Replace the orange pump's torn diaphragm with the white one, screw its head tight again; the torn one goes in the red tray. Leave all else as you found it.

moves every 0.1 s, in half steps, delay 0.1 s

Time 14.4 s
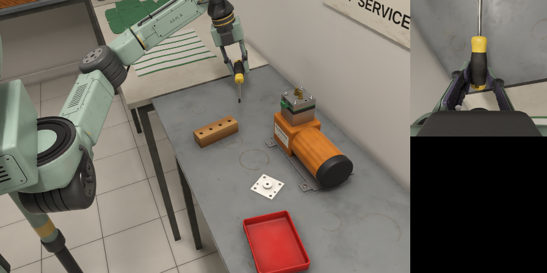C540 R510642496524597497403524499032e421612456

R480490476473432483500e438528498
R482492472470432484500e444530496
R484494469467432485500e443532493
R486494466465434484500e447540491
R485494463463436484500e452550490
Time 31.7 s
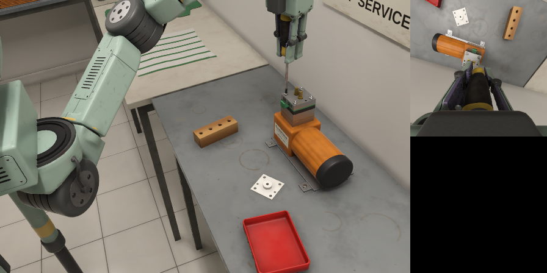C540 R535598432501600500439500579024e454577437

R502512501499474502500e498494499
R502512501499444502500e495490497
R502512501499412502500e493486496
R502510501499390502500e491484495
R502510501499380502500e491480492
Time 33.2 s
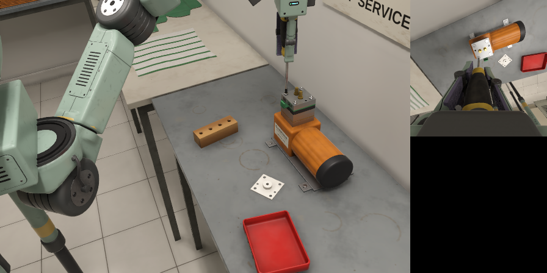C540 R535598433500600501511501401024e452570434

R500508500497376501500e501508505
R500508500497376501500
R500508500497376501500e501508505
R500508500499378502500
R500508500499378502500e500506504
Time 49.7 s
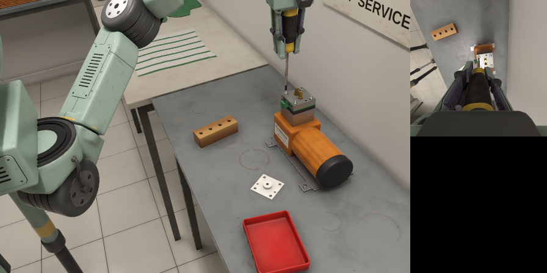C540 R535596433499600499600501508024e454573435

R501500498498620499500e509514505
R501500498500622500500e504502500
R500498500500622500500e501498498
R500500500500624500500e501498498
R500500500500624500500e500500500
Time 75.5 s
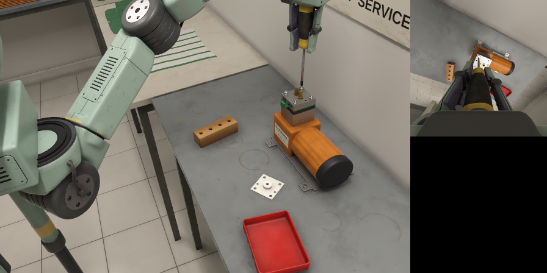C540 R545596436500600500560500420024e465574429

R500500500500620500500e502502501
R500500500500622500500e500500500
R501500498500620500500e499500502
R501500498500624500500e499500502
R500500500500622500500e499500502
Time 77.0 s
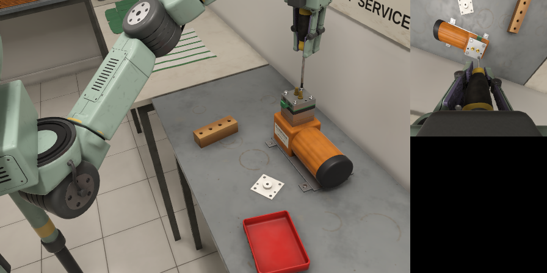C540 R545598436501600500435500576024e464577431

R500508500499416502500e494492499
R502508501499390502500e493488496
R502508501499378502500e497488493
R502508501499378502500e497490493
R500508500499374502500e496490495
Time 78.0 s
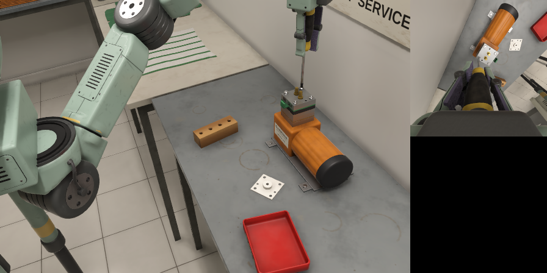C540 R545598436501600500446501416024e462571429

R500508500499374502500
R500508500499376502500
R500508500499374502500
R500508500499374502500
R500508500499372502500e500506504
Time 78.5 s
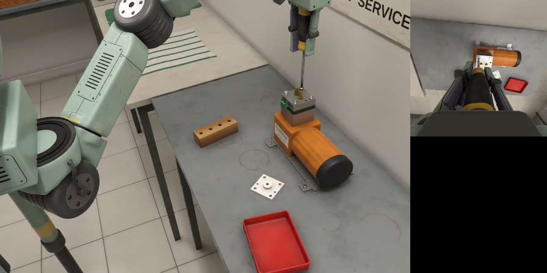C540 R545598436500600500552500414024e462570428

R500508500499374502500e501510505
R500508500497378501500e498504503
R500508500497374501500e499506506
R500508500499372502500e500506504
R500506500499386502500e497498501
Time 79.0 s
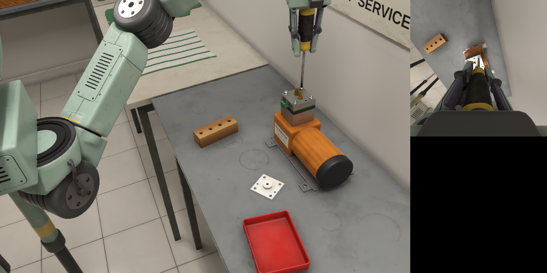C540 R545597436500600500599500510024e462570428

R500498500
R500488500500500500500
R501486498500560500500
R500492500500600500500e509510501
R499500502500616500500e507512504
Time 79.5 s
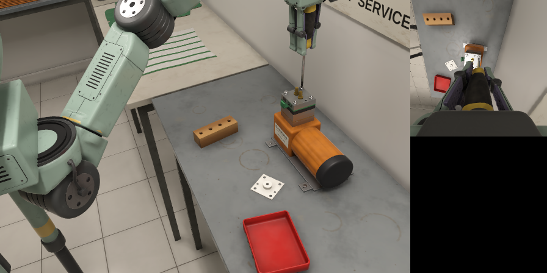C540 R545596436500600499592500539024e463570428

R500500500500622500500
R501500498500622500500e507512504
R501500498500624500500
R500500500500622500500e505508503
R500500500500622500500
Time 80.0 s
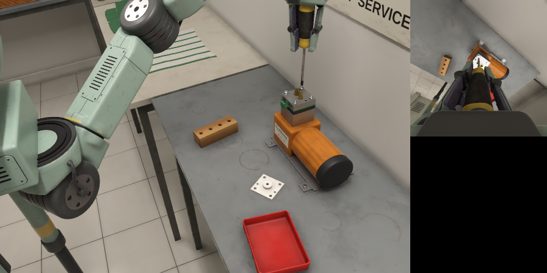C540 R545596436500600500576500435024e464574429

R500500500500620500500e504506500
R501500498500622500500e503502499
R500500500500620500500e500500500
R500500500500620500500e499500502
R500500500500624500500e499500502
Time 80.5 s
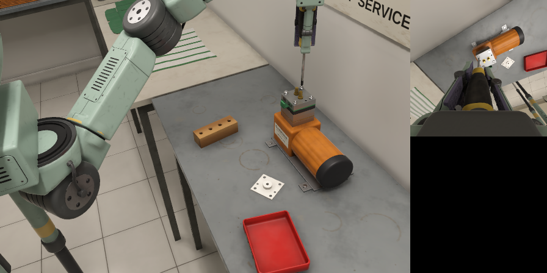C540 R545596436500600500476500403024e465575429

R500500500500624500500e499500502
R498500499500624500500e499502502
R500498500500620500500e500502500
R500498500500622500500e500502500
R500500500498622499500e497500501
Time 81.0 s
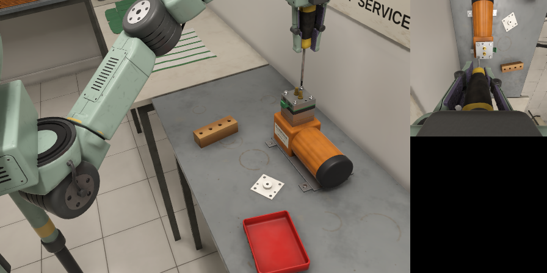C540 R545596436500600500402500480024e465575430

R498500499498624499500e496500502
R498498499500616500500e499500502
R500500500500572500500
R500500500500528500500
hold
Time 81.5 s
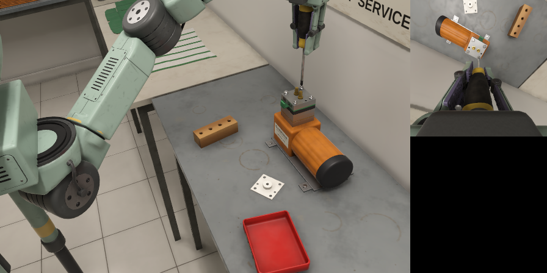C540 R545596436500600500429500570024e465576430

R500498500500500500500
hold
hold
R500510500500512500500
R500520500500520500500
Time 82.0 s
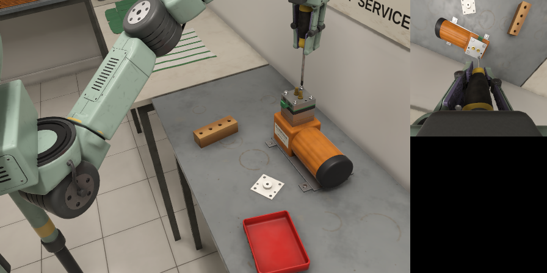C540 R545596436500600500430500571024e465576430

R500516500500492500500e491502506
R500510500500454500500e493496500
R502510501499416502500e495494497
R502510501499390502500e497494498
R502508501499380502500e498492496
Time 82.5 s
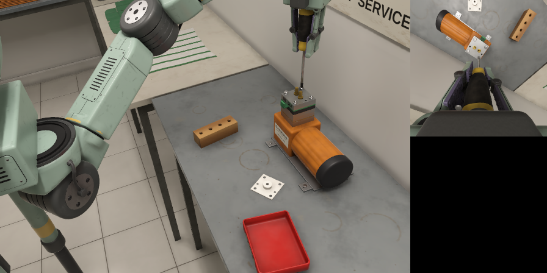C540 R545597436501600501415500552024e463575431

R500508500500376500500e495490497
R502508501499376502500e494490494
R502508501499376502500e497490493
R502508501499374502500e497490493
R500508500500374500500e494488494
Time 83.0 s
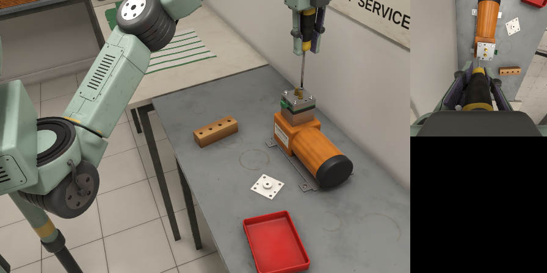C540 R545597436500600500415500448024e463572429

R500508500500376500500e497494498
R502508501499376502500e500504500
R502508501499378502500e502502501
R500508500499376502500e501504503
R499508502498376499500e500506507
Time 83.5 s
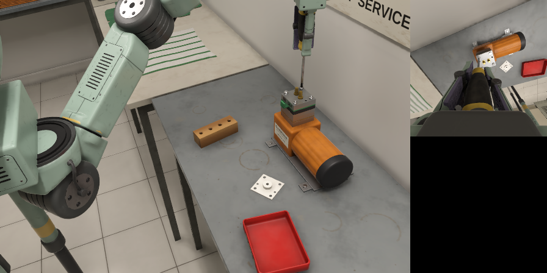C540 R545597436500600501510501401024e462570428

R499508502497374501500e497500501
R500508500497376501500e501504503
R500508500499378502500
R500508500499378502500
R500508500499378502500e501506503
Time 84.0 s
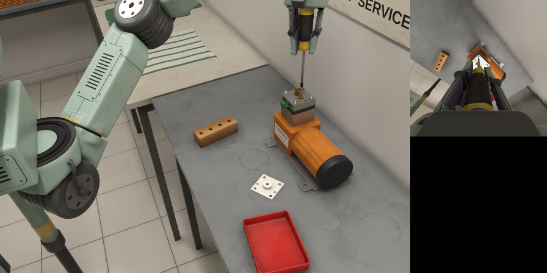C540 R545597436500600500594500467024e462570428

R500508500499378502500e500504504
R500506500499386502500e498496499
R500498500
R500488500499500502500
R500486500500560500500
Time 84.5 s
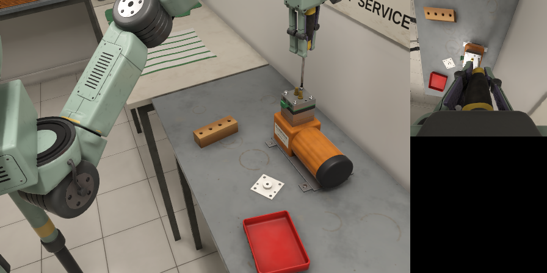C540 R545597436500600500583500556024e462570428

R500492500498600499500e506508501
R500500500500620500500e505510503
R502500501500622500500
R500500500500622500500
R500500500500624500500e505510503
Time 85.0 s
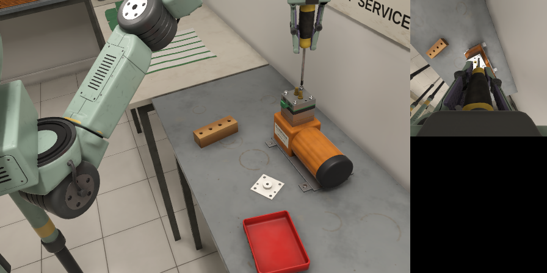C540 R545596436500600499597500476024e464572428

R500500500500622500500
R501498498500622500500e505508503
R501500498500622500500e503506502
R500500500500622500500e502502501
R500500500500622500500e500502500
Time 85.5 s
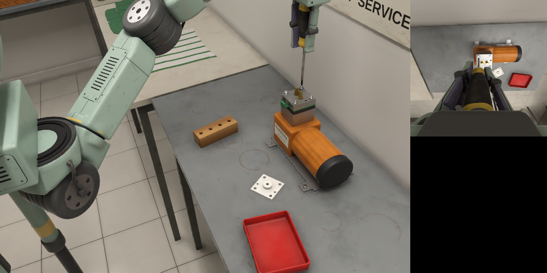C540 R545596436500600500520500402024e465575429

R500500500500624500500e499500502
R500500500500622500500e499500502
R500500500500622500500e499500502
R498500499500624500500e499502502
R498500499500624500500e499502502
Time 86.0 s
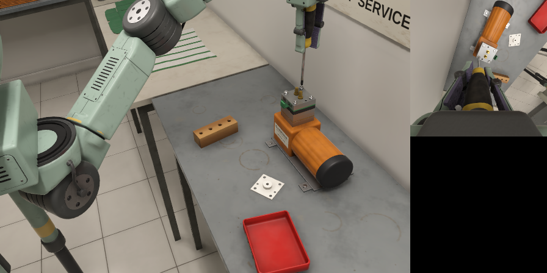C540 R545596436500600500421500439024e465575430

R500498500500622500500e499500502
R500498500500622500500e499500502
R500500500500622500500e499500502
R500502500500616500500e499502502
R500510500498586499500
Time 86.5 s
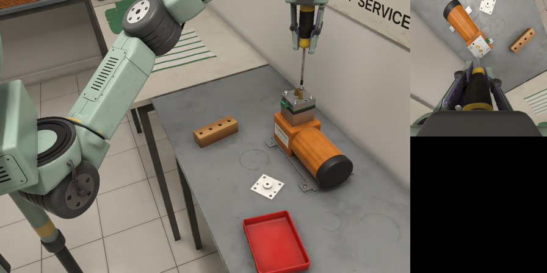C540 R545596436500600500411500545024e465575430

R500518500500546500500
R500514500500496500500
R500510500499454502500e496496500
R502510501499414502500e495490497
R502510501499390502500e496490495
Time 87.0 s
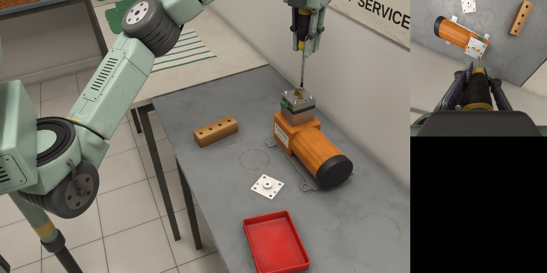C540 R545597436501600500425500566024e464576431

R502508501499378502500e496490495
R500508500499378502500e495492497
R500508500500376500500e495490497
R500508500499374502500e494490494
R502508501499376502500e498490492
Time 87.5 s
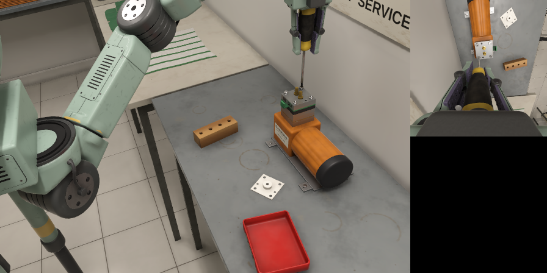C540 R545597436501600501405501467024e462573430

R502508501499374502500e498488492
R502508501499374502500e499496497
R502508501499376502500e502504501
R500508500499372502500
R500508500499376502500
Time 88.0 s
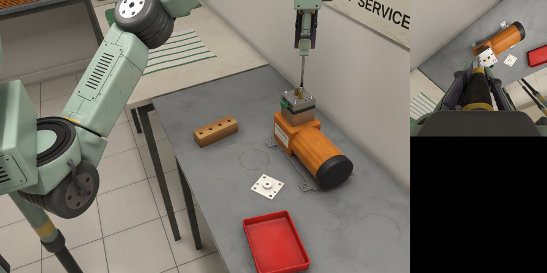C540 R545597436500600500488500401024e462570428

R500508500499376502500
R500508500499376502500
R500508500499376502500e501508505
R500508500500374500500e500510507
R500508500500376500500e496500502
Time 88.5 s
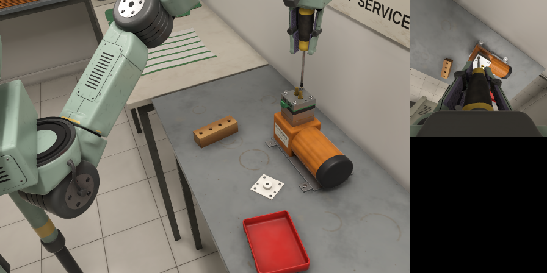C540 R545597436500600500584500446024e462570428

R499508502497374501500e498504503
R501508503497374501500
R500508500499382502500
R500508500499426502500
R500508500500470500500
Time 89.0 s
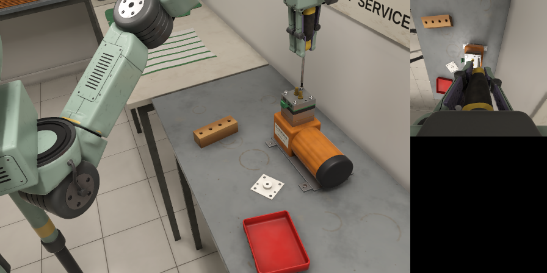C540 R545597436500600499586500551024e462570428

hold
hold
R502496501
R503488499499506502500
R501486498499546502500
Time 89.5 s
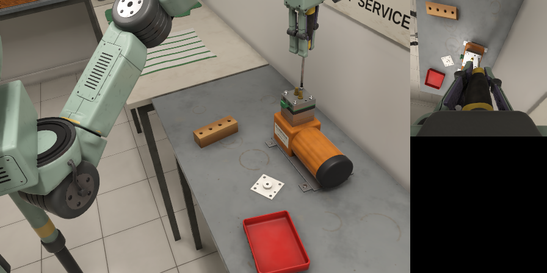C540 R545597436500600499579500561024e462570428

R499490497500590500500
R500496496500612500500e508508502
R504500493500616500500
R505500489500618500500e509508501
R503500490500616500500e507508500
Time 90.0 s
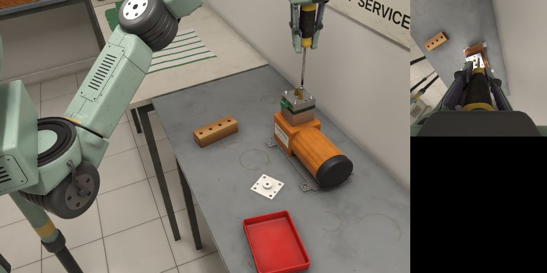C540 R546595435500600499599500490024e464572428

R503498490500616500500e509508501
R503500490500618500500e509510501
R505500489500616500500e507508500
R505500489500618500500e505504499
R505498489500614500500e504500498
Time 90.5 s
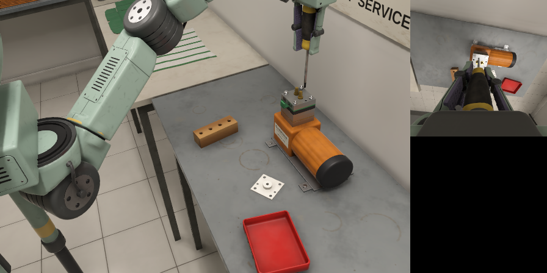C540 R547595433499600500538500408024e466574428

R503500490500616500500e503500499
R503500490500616500500e503500499
R503500490500616500500e503500499
R503500490499616502500e504502498
R502500489499616502500e504502498
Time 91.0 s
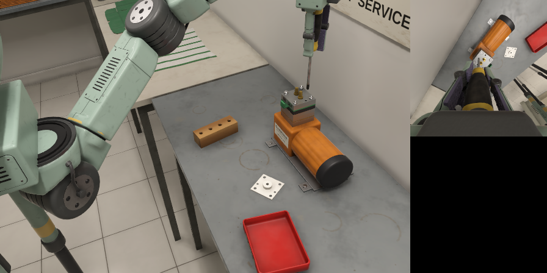C540 R548595430500600501438501422024e467574427

R505500489500618500500e503502499
R503500490498618499500e500502500
R503500490498618499500e500502500
R502500492500616500500e500502500
R501506494500616500500e501506503
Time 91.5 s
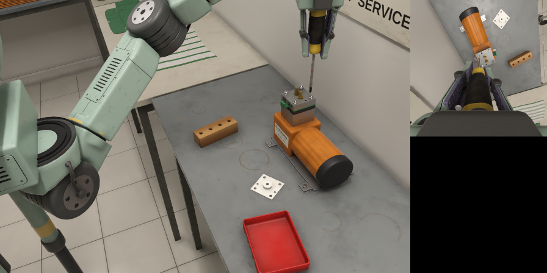C540 R549595427500600500401500517024e468575427

R500512496500610500500
R500518500500572500500
R500520500500522500500
R500514500500478500500e492500505
R500510500500446500500e492494502
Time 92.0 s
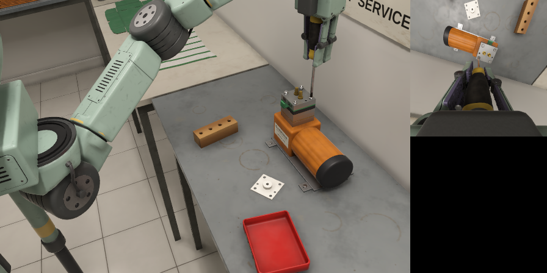C540 R549598426501600500438500578024e468578429

R502510501499414502500e496494500
R502510501499390502500e498492496
R502510501499378502500e496490495
R502510501499376502500e496488495
R502510501499374502500e496488495
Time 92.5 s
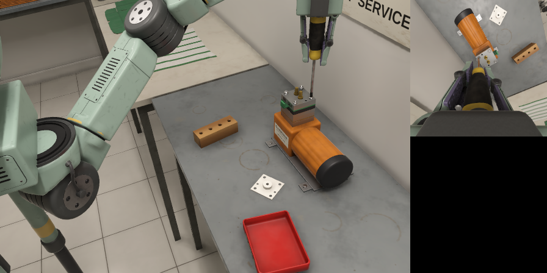C540 R549598426501600500401501512024e466575428

R502508501499376502500e496488495
R502508501499374502500e495486492
R502508501499372502500e495486492
R500508500501376503500e499494495
R500508500501376503500e502504501
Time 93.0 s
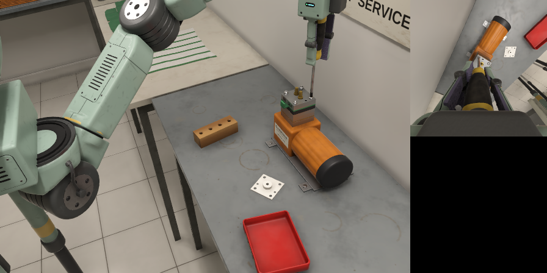C540 R549598426500600500447500415024e465571426

R500508500499376502500e500502500
R500508500499374502500e502506504
R500508500499374502500
R500508500499376502500
R500508500499378502500e499506502
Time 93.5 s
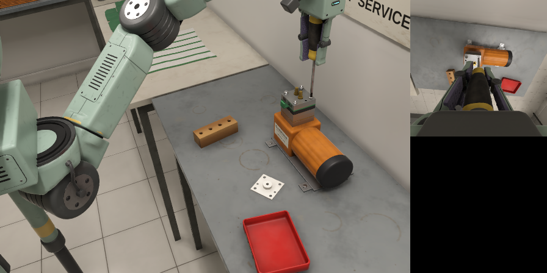C540 R549598426500600500553500415024e465571426

R500508500499378502500e500504500
R500508500499376502500e499502502
R500508500499376502500e500504504
R500508500499372502500
R500506500499384502500e500510504
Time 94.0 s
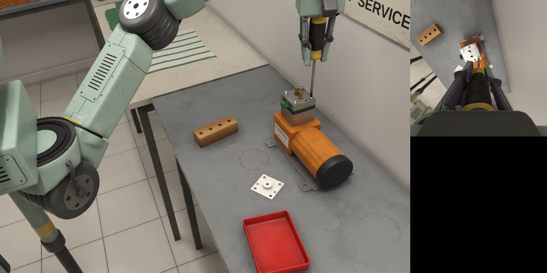C540 R549598426500600500600500509024e465570426

R500498500
R500488500499500502500
R500486500498560499500
R500492500498600499500
R500500500500616500500e508512502
